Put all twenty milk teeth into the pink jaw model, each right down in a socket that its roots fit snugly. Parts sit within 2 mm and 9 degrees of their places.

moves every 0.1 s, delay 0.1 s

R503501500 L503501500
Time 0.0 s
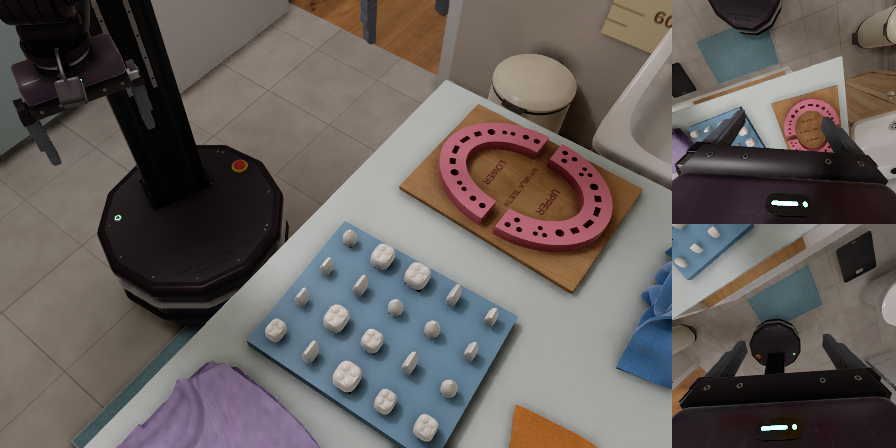C555 R423647381501600500413501450110e358567403 L521642432502600500587498549110e507567503

R502498499 L502499499
R502491499e479490500 L502492499e496485504
R501483498e479481500 L501484498e496477504
R501478497e479477500 L501478497e496473504
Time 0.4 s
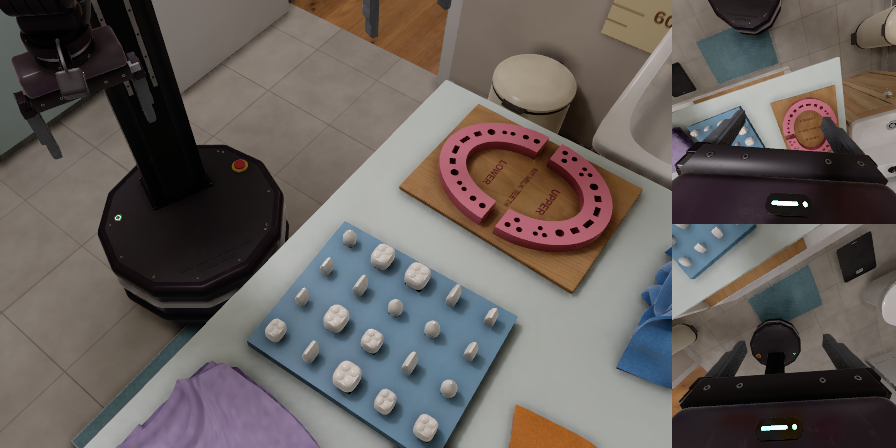C555 R424643382501600500413501450110e358565403 L521639432502600500587499549110e507566503

R501477497e480478500 L501477498e496473505
R503478498e480478500 L502479498e496473505
R503480499e479478500 L503481499e496474505
R503483499e478479499 L503484499e497475506
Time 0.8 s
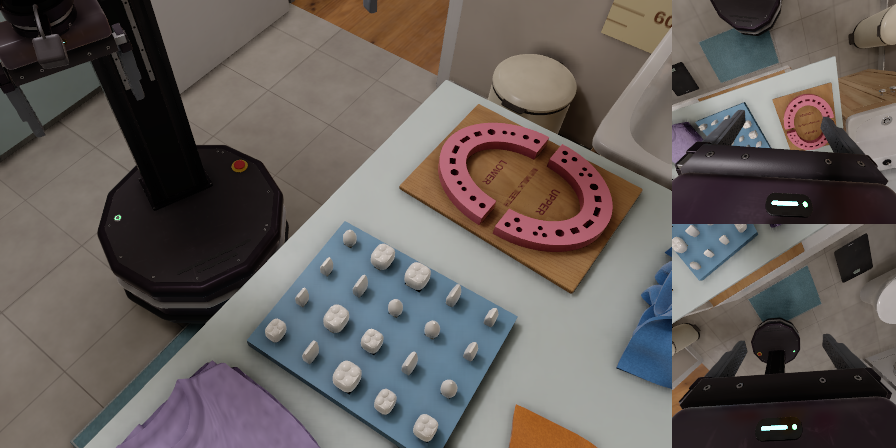C555 R423633381501600500413501450110e358555403 L521629431502600500587498549110e507556503

R503489499e478482498 L503489499e499477506
hold
R502500498
hold
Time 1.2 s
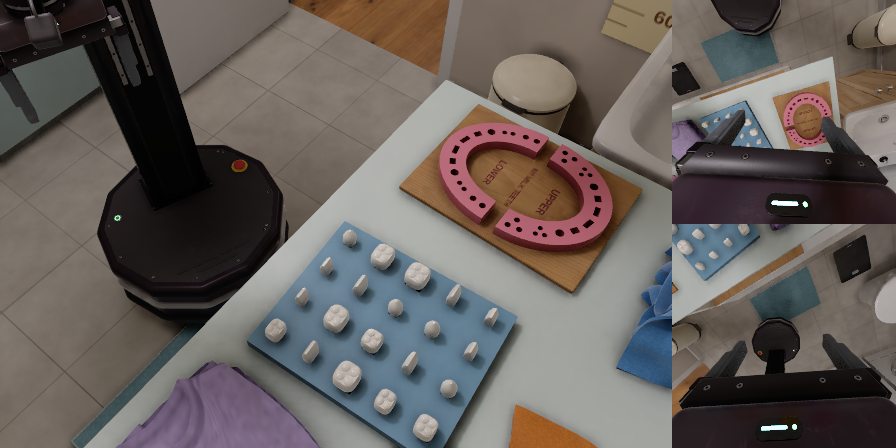C555 R423629382501600500413501450110e358548403 L521624432502600500587498549110e507549503

hold
hold
R501501498 L501501498
B504498500
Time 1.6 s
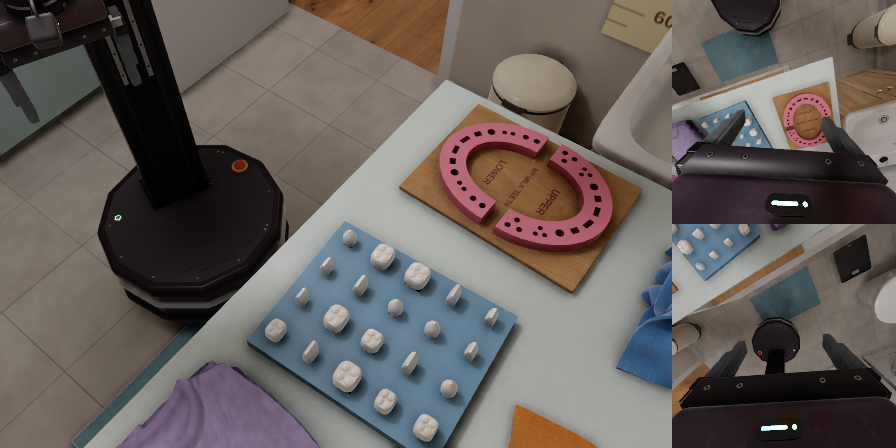C555 R423629381501600500413501450110e358549403 L521624432502600500587498549110e507549503

B511496500
B518495500
B524494501
B531493503
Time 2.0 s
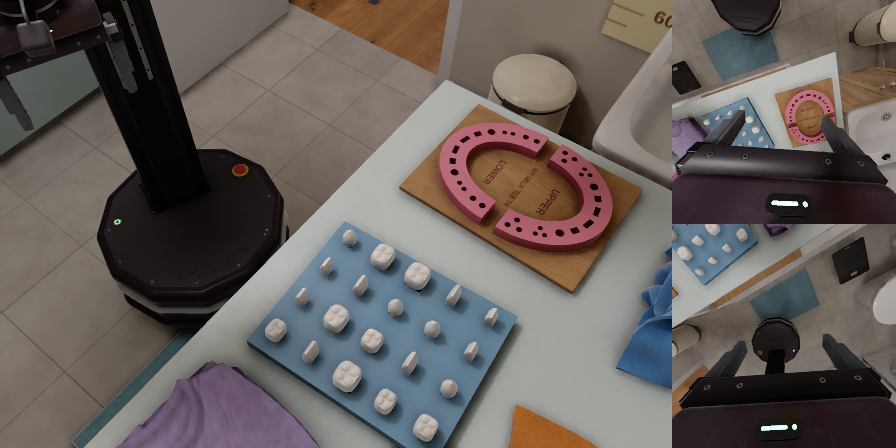C555 R423628377501600499413500451110e358549399 L521624427502600499587499549110e508549497

B537492504
B541490502
R500508482 B544487499
L500500489 B546486498
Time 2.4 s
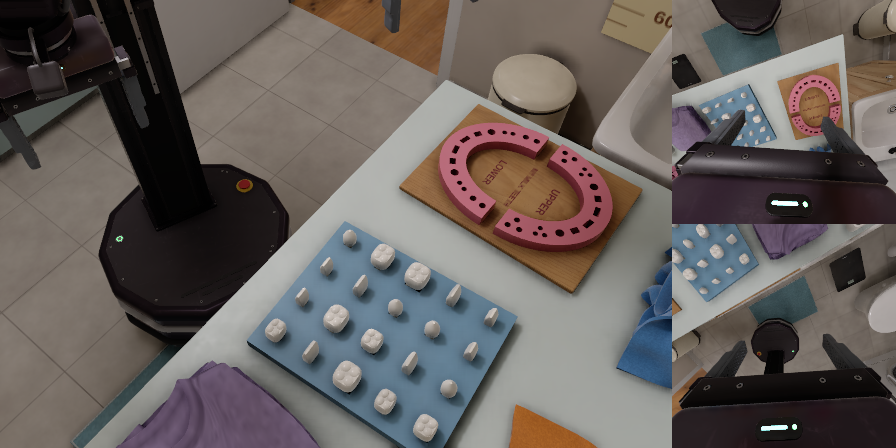C555 R430629360500600499413500450110e364551382 L527625411502600499587499549110e510550476

R500500499 L500497498 B547485498
B547485499
B547486500
B546487500
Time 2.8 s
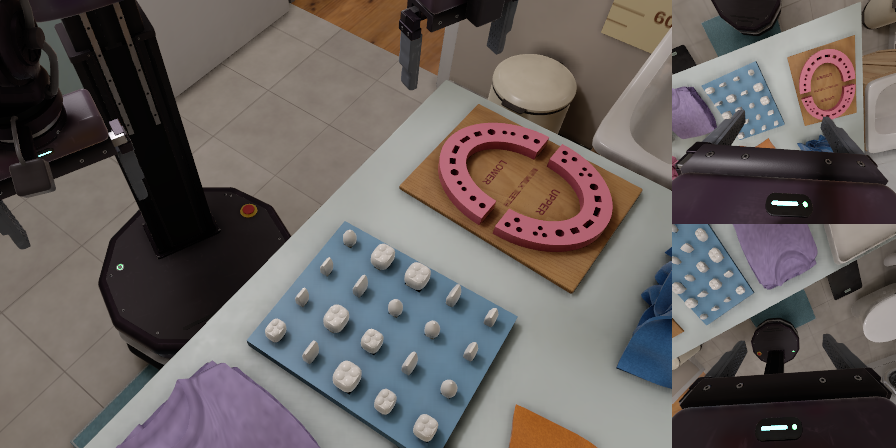C555 R433629337501600499413500450110e368550360 L531624388502600500587499549110e515549454

B545487500
B546488496
R505498507 B545489494
B538490499
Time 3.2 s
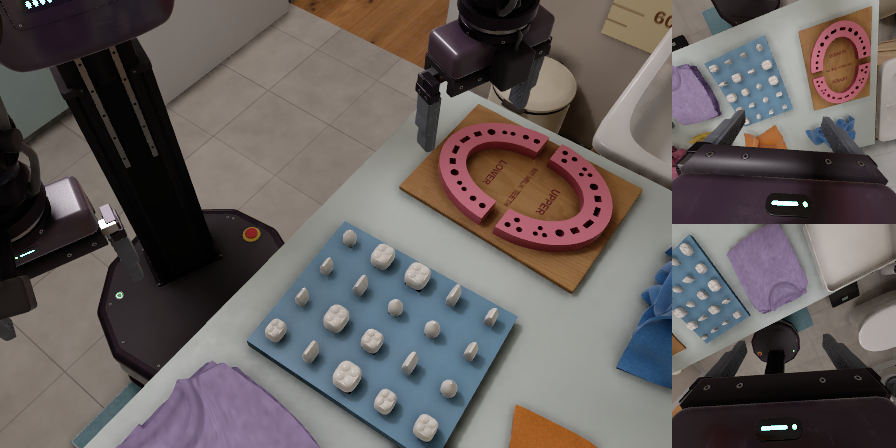C555 R436630313502600501413502451110e373550340 L534624363503600501587497549110e520549437

B529492503
R501497508 B520495502
L494499500 B513497499
B508498497
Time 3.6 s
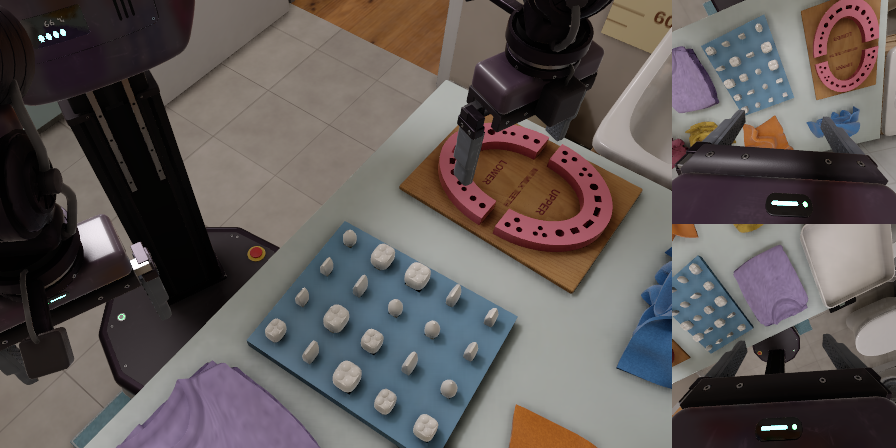C555 R444629304500600500414500450110e376549326 L542625355501600500587499550110e526549428

hold
hold
hold
hold
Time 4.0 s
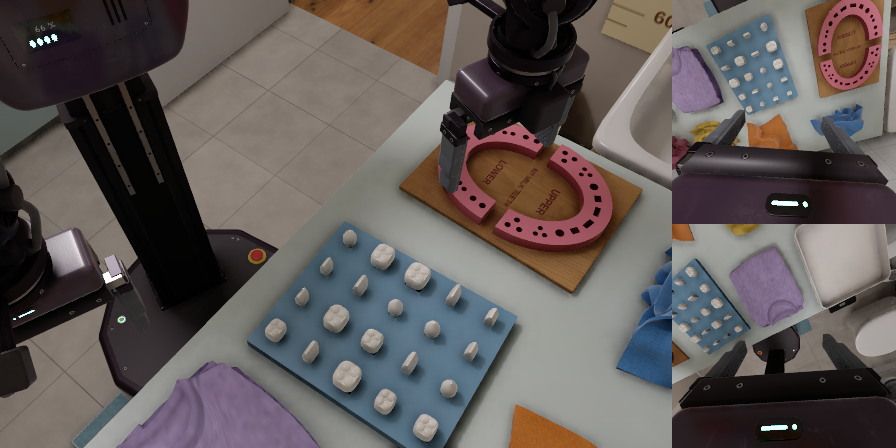C555 R440628303502600500413501451110e374549324 L537623353502600500587498549110e526549425

hold
hold
L504503496
hold
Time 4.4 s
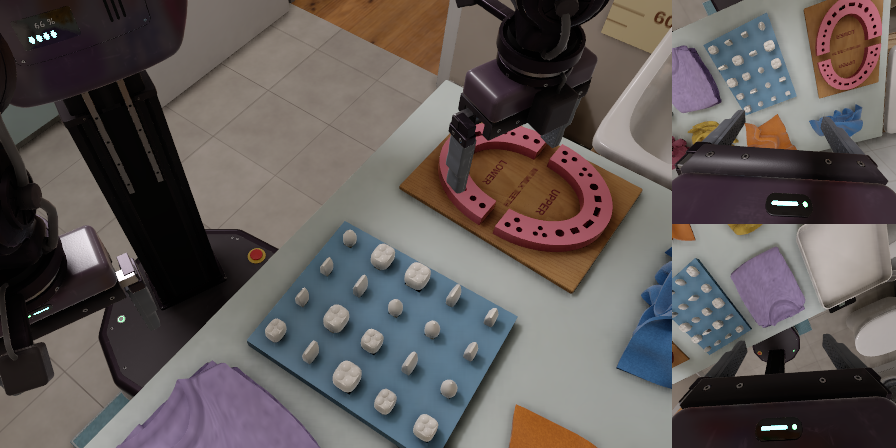C555 R442629303501600500413500450110e377549324 L540625353502600500587499549110e526550424

hold
hold
R500501501 L502504500500504500460
L506511498500509500460
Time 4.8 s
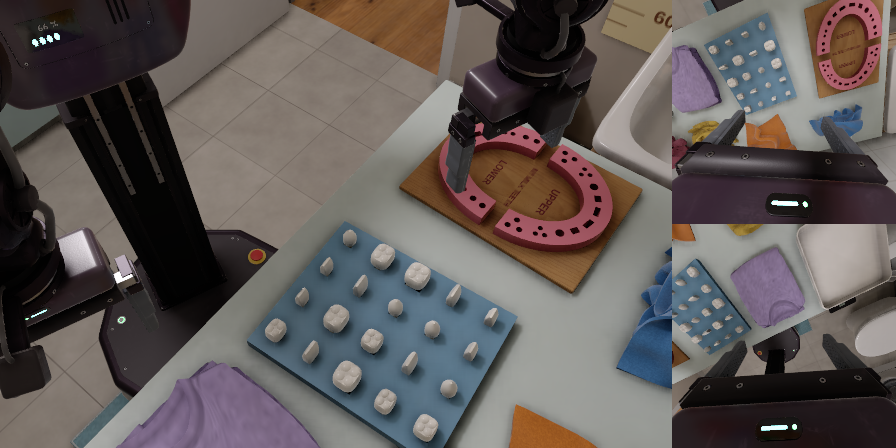C555 R442629303501600500413501450110e375549324 L539624353502600500588498548110e526549425

L509521495500513501460
L511531494501517501500
L512539493500521501500
L510544493500523501460e511517500
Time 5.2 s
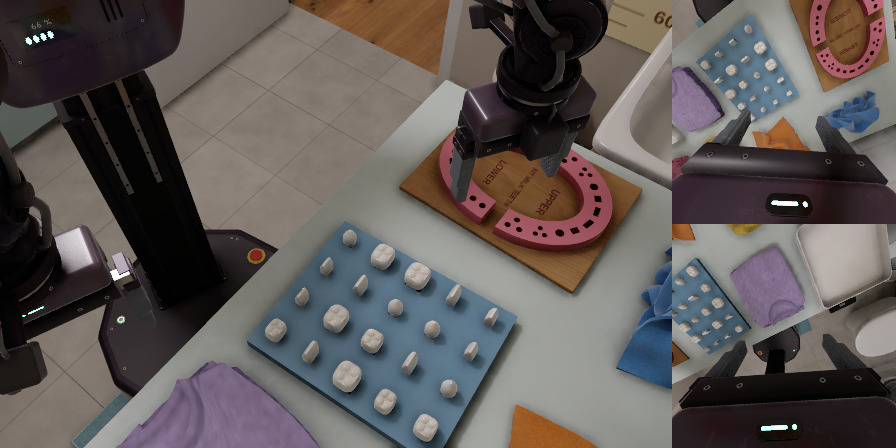C555 R442629303501600500413501450110e377549324 L542634352502600500596498527087e528552422

L509547494500522500460e514523499
L508550494500522500460e513524498
L506552494500523500460e513527497
L506555495500523500460e512532496
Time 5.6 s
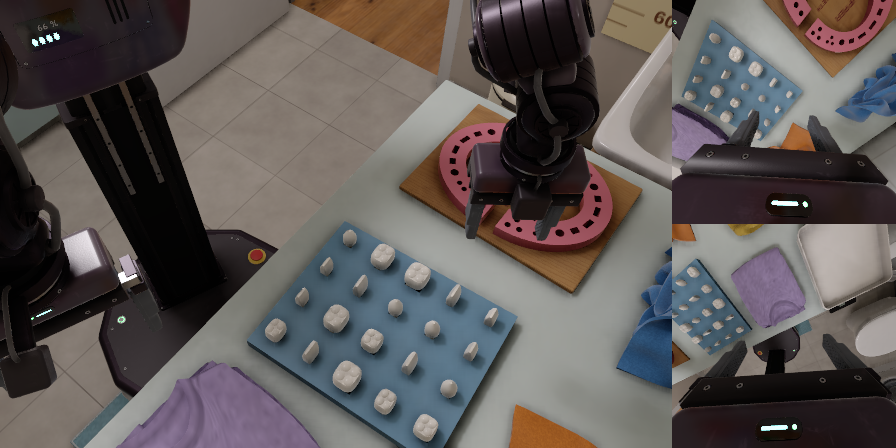C555 R442629303501600500413501450110e376549324 L546656350501600500600499492068e534564419

L508558495500523501469e509532494
L509559494500522501500e507534493
L509554494500519500500e505531495
L509547495500516500500e502523495
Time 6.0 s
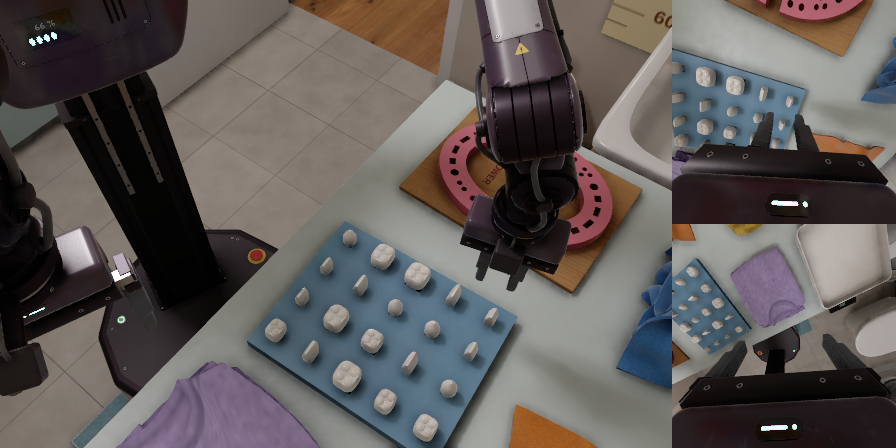C555 R442629303501600500413501450110e376549324 L548680348500600501591500459029e538582414

L507535496500512500500e501513498
L504524497499508500500e501507502
L502513498499504500500e502500505
Le502498506
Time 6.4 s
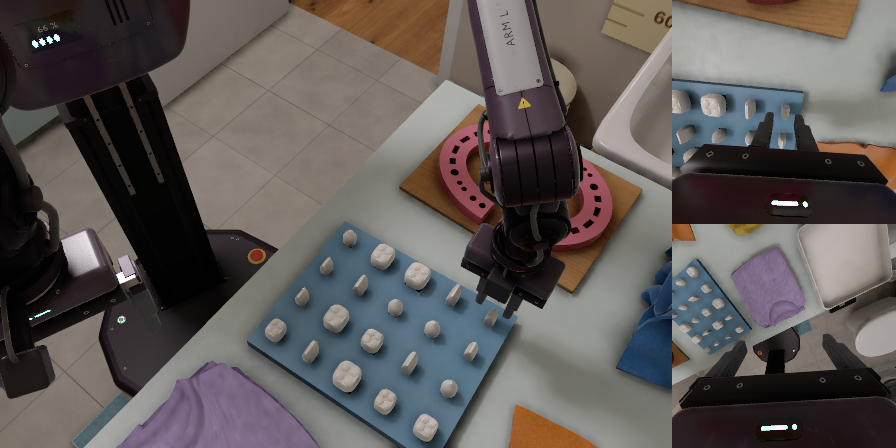C555 R442629303501600500413501450110e376549324 L550693347501600500583500444029e539592410

hold
hold
L503508497
L504516497501500501500
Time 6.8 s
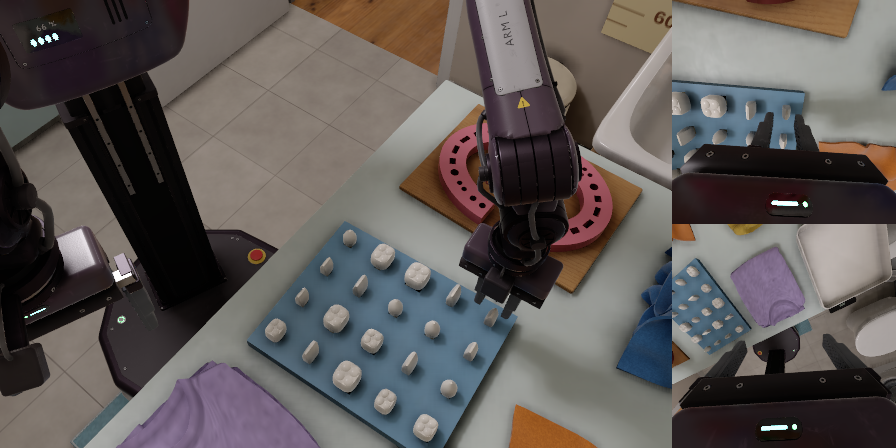C555 R442629303501600500413501450110e376549324 L550693347501600500583499444029e539593411

L504520497
L503520497
L502516498
L502511499
